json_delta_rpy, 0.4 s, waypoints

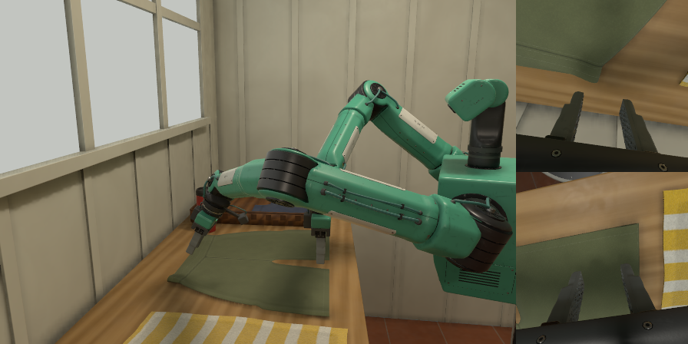R 418 164 140, 0 0 -100, -26 97 -1, 42. L 780 219 127, 45 12 -88, -26 97 0, 42. Base. Camera 124 1153 585, 42 -88 -21, -90 -43 -1

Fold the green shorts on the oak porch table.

{"right": {"position": {"x": -9.9, "y": 37.8, "z": -45.5}, "rotation": {"roll": 0.4, "pitch": -0.1, "yaw": 1.2}}, "left": {"position": {"x": 25.4, "y": -18.9, "z": -29.1}, "rotation": {"roll": 0.2, "pitch": -1.9, "yaw": 0.5}}}
